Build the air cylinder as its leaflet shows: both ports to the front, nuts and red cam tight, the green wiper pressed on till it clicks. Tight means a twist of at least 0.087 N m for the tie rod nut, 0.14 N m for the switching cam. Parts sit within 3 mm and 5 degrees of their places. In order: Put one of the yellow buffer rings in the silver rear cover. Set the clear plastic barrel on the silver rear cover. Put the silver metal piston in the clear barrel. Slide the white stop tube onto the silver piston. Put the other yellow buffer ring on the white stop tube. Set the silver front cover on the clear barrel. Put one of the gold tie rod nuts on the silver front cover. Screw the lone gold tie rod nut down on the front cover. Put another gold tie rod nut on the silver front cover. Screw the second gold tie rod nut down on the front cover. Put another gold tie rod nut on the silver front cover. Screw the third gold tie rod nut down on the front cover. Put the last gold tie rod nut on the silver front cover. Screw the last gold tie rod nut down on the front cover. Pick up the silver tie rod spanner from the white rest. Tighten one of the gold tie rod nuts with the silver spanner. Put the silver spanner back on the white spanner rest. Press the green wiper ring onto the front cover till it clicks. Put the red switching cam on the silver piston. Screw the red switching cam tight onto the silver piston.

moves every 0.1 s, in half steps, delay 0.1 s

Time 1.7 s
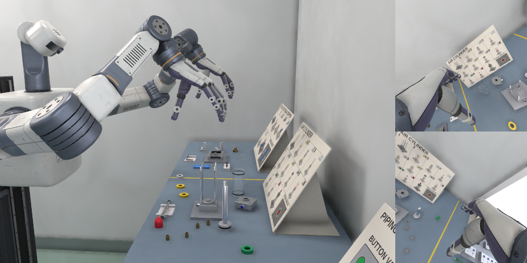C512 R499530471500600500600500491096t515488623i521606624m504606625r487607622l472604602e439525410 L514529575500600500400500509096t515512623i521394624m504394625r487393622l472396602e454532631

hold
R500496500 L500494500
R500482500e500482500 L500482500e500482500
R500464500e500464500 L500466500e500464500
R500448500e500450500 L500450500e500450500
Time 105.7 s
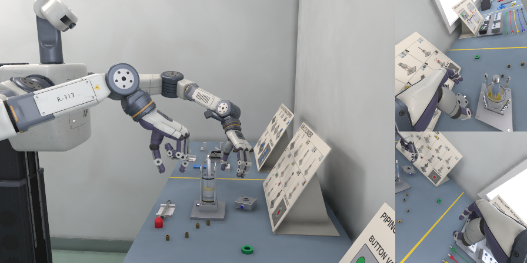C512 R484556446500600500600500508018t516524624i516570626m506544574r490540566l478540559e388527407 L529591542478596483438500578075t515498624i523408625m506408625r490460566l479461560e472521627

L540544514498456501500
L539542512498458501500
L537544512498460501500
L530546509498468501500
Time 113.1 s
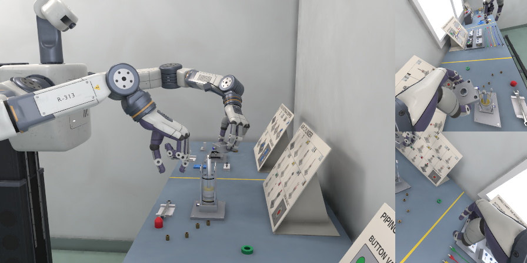C512 R484556446500600500600500508018t516524624i516570626m506544574r490540566l478540559e388528407 L521566539470595489465500594055t515489624i524419626m506419625r490458556l478458551e472514626

L458484487498544501500
L461484488498542501500e507500471
L461488488498540501500e506496472
L469496489501532502500
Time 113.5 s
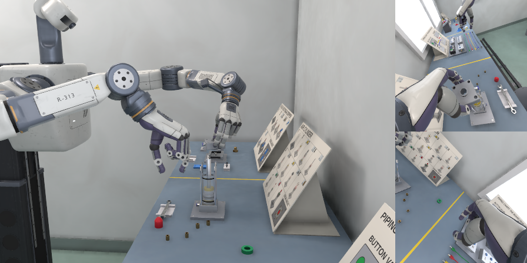C512 R484556446500600500600500508018t516524624i516570626m506544574r490540566l478540559e388527407 L512563537468595498496501600055t515489624i524419626m506419625r490458556l478458551e473514620

L476506492501524502500
L488514496
L494514499500506500500
hold
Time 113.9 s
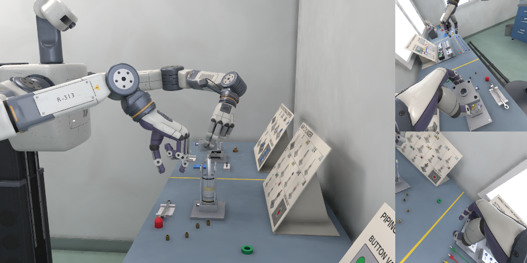C512 R484556445500600500600500508018t516524624i516570626m506544574r490540566l478540559e388527407 L508564536467594503510500600055t515489624i524419626m506419625r490458556l478458551e474516618

L500502500
hold
hold
hold
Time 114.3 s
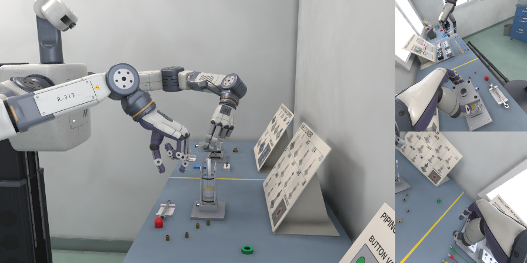C512 R484556446500600500600500508018t516524624i516570626m506544574r490540566l478540559e388527407 L508565536467595503510500599055t515489624i524419626m506419625r490458556l478458551e474516617

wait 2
L500502500
L500504500
L501510497501500502500
L501514497501498504500
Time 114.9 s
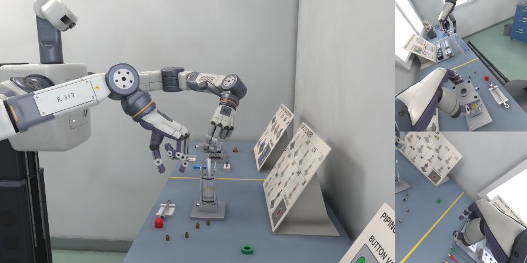C512 R484556446500600500600500508018t516524624i516570626m506544574r490540566l478540559e388527407 L508566536467594503510500599055t515489624i524419626m506419625r490458556l478458551e474517617

L501520497
L502524499
L502528499
L500530500
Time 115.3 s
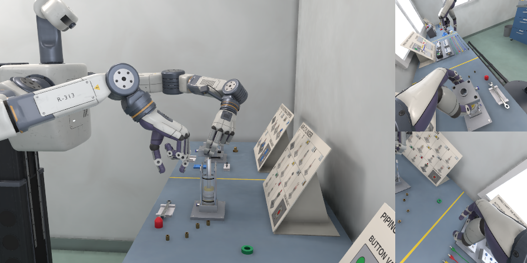C512 R484556446500600500600500508018t516524624i516570626m506544574r490540566l478540559e388527407 L508570535465594503510500600055t515489624i524419626m506419625r490458556l478458551e474520616

L500528500
L500524500
L500520500
L500512500
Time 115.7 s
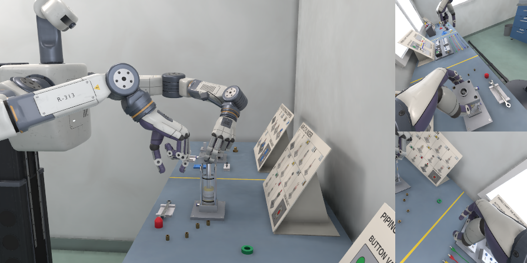C512 R484556446500600500600500508018t516524624i516570626m506544574r490540566l478540559e388527407 L508576535465594503510500600055t515489624i524419626m506419625r490458556l478458551e474523616

hold
L500500500
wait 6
L500500500
L500502500499502503500
L500506500
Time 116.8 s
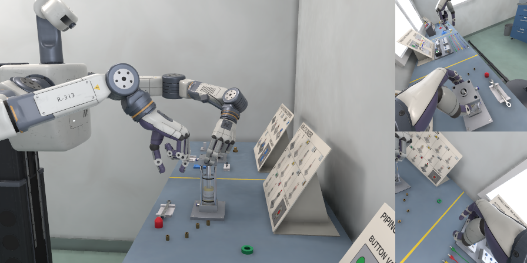C512 R484556446500600500600500508018t516524624i516570626m506544574r490540566l478540559e388527407 L508576535466594503510500600055t515489624i524419626m506419625r490458556l478458551e474523616

L500506500t503479497i500511499m499510498r500499500e501500494
L500506500e502498496
L500504500e498496501
L500504500
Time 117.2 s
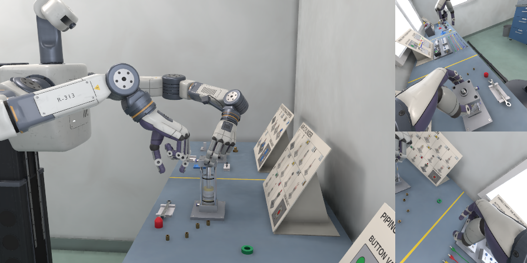C512 R484556446500600500600500508018t516524624i516570626m506544574r490540566l478540559e388528407 L508578535464593503510501599055t516489624i524419626m506419625r490457556l478458551e474524615

hold
hold
hold
L500502500
L500504500
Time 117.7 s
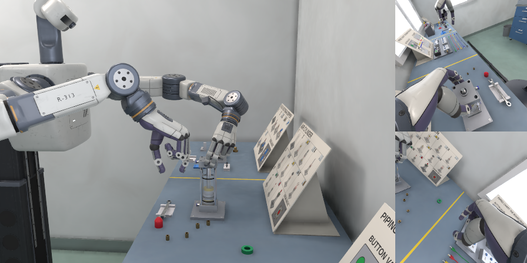C512 R484556446500600500600500508018t516524624i516570626m506544574r490540566l478540559e388527407 L508578535464593503510501599055t516489624i524419626m506419625r490457556l478458551e474524615

L500510500
L500514500
L500514500t501479497
L500510500
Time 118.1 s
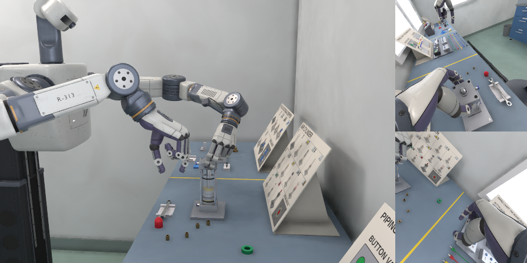C512 R484556446500600500600500508018t516524624i516570626m506544574r490540566l478540559e388527407 L508581535464593503510501599055t516489624i524419626m506419625r490457556l478458551e474525614

hold
hold
hold
L500502500
L500508500
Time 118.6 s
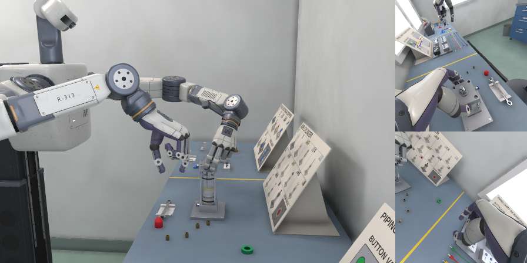C512 R484556446500600500600500508018t516524624i516570626m506544574r490540566l478540559e388527407 L508582535464593503510501599055t516489624i524419626m506419625r490457556l478458551e474526614

L498516501
L498520501
L500518500t500479497
L500512500
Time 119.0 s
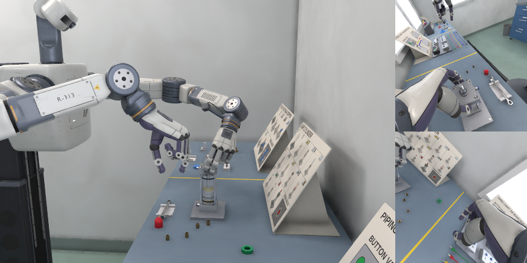C512 R484556446500600500600500508018t516524624i516570626m506544574r490540566l478540559e388527407 L508584536464593503510501599055t515489624i524419626m506419625r490457556l478458551e474527614

L500506500
hold
hold
Lt500489499i500506499m500505499
Lt500501500i500501500m500501500
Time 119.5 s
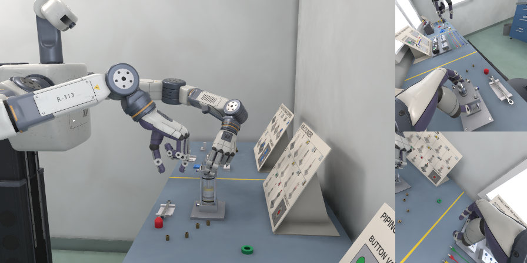C512 R484556446500600500600500508018t516524624i516570626m506544574r490540566l478540559e388527407 L508586535464593503510501599056t515490624i524419625m506419625r490457556l478458551e474528614

Lt500502500i500498500m500498500
Lt500504500i500496500m500496500
Lt500507500i500491500m500491500r500501502l500501501
Lt500506500r500500504l500502505
Lt500503500i500496500m500496500r500501504l500501504
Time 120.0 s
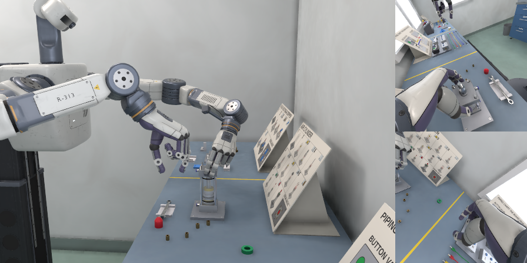C512 R484556446500600500600500508018t516524624i516570626m506544574r490540566l478540559e388527407 L508586536464593503510501599071t515497624i524410626m506410625r490458558l478460552e474528614

Lr500503504l501502504
Lt500499500r500502504l501501504
L500496500r500502503l501501504
L500486500i499500500r500500502
